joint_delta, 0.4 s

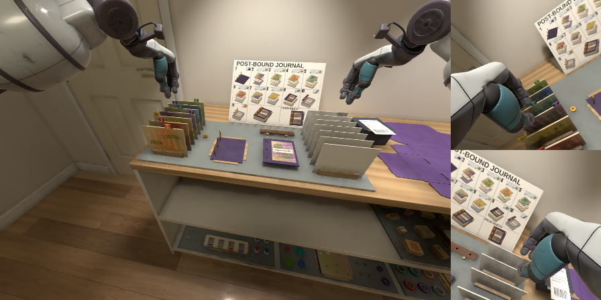R joints 117 47 -54 86 -115 81 -146, 912 -301 207, 3 14 -99, 100 0 3, 18, tips 22 38 153, 30 76 155, 6 76 154. L joints 129 61 -71 106 67 -79 44, 809 313 225, 10 0 -99, -99 0 -10, 18, tips 22 -38 153, 30 -76 155, 6 -77 154. Torso joints 272. Base. Camera 266 16 414, 78 15 -61, 18 -98 0

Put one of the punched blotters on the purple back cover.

R484474495454488456490497t500501500i500499500m500498500 L469506484490464554499496t499496500i500501500m500502500 B500500500
